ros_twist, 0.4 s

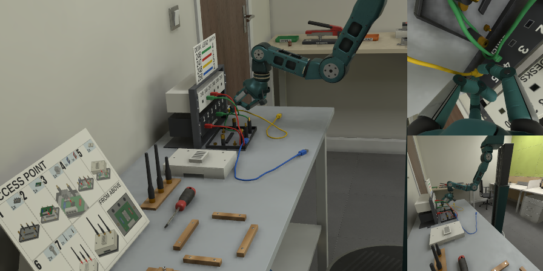R 572 179 866, 60 36 -72, 62 36 70, 22, tips 0 29 106, 12 7 149, -13 8 149. Base. Camera -857 1804 1556, 66 -67 -34, -73 -68 -8

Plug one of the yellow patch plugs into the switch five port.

twist: {linear: {x: 0.007, y: 0.004, z: -0.004}, angular: {x: 0.00, y: 0.00, z: 0.00}}
gripper: {position: 0.007}
thumb: {thumb_x: 0.000, thumb_y: 0.000, thumb_z: 0.000}
index: {index_x: 0.000, index_y: 0.000, index_z: 0.000}
middle: {middle_x: 0.000, middle_y: 0.000, middle_z: 0.000}
cmd_vel: {linear: {x: 0.000, y: 0.000}, angular: {z: 0.000}}
